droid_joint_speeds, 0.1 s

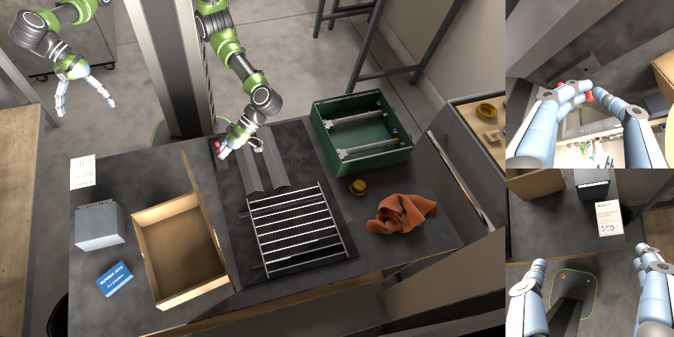R joints 5 -26 137 48 -97 71, 373 -143 219, 48 13 -87, 26 -97 0, 126, tips 0 -75 146, 12 74 147, -12 74 147. L joints 32 -8 98 56 -79 131, 427 261 82, 0 -50 -87, 93 -33 19, 3, tips 0 12 144, 12 -5 144, -12 -12 147. Torso joints 734. Base. Camera 1009 386 982, -50 -2 -86, -5 100 0

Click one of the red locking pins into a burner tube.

[0.00, 0.00, 0.00, 0.00, 0.00, 0.00, 0.00, 0.000, 0.000, 0.000, 0.000, 0.000, 0.000, 0.000, 0.000, 0.000, 0.00, -0.01, 0.01, 0.00, 0.00, 0.00, 1.00, 0.000, 0.000, 0.000, 0.000, 0.000, 0.000, 0.000, 0.000, 0.000, 0.000, 0.000, 0.000, 0.00]
